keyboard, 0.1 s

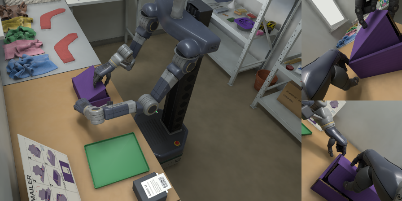R -196 952 1009, -26 95 -18, -77 -31 -56, 32, tips 15 13 124, 15 77 125, 7 43 74, -10 40 66, -21 39 59. L -267 1034 895, -19 91 36, 63 40 -66, 17, tips 14 -24 124, 15 -70 125, 6 -43 74, -10 -40 66, -21 -39 60. Base. Camera 1087, 7 72 69, 100 -10 0

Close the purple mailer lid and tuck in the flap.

R> d5 f5 w2 k2 j2 x16 L> x1
